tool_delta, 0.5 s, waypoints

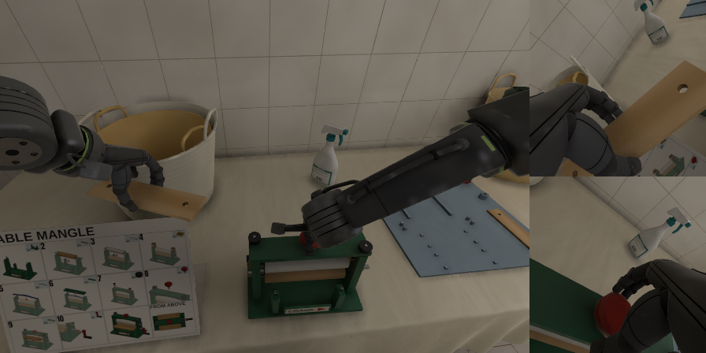R 100 443 322, 0 100 -2, 16 2 99, 57, tips 13 4 105, 20 74 106, 5 74 106, -8 33 54, -19 34 48. L -209 282 297, 1 100 -1, -29 0 -96, 47, tips 12 -11 104, 20 -70 105, 5 -70 105, -8 -36 47, -18 -35 43. Base. Camera 664, 0 63 77, 100 0 0

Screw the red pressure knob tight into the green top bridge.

R496501500499499369501t500500500i500500500m500500500r500500502l501499502 L501500500500500500485t502481497i499509499m500509498r500501500l500500500 B500500500
